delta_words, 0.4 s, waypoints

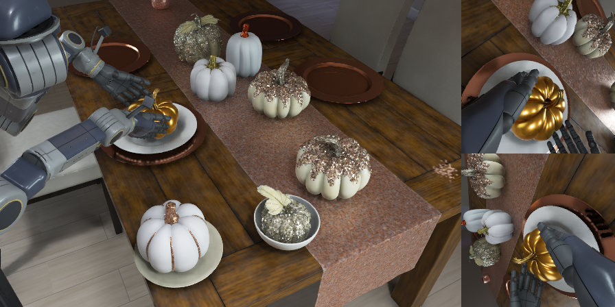R -235 640 969, -17 -3 99, 52 84 12, 27, tips 56 104 74, 26 141 100, 7 152 104, -19 143 100, -40 122 87. L -264 671 1035, 64 37 -67, -36 -63 -69, 30, tips 56 -104 75, 27 -143 97, 5 -153 102, -18 -145 97, -40 -123 85. Camera 794, 1 64 76, 100 -1 0

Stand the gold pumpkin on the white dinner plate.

R left 7 up 2 away 3 tipaway 2 ccw 1 tipleft 1 close 2t501500500i501502497m496499500r499494506l499501498 L right 3 down 2 near 6 tipnear 2 cw 1 tipright 1 close 1t499500501i500500500m500500500r503516515
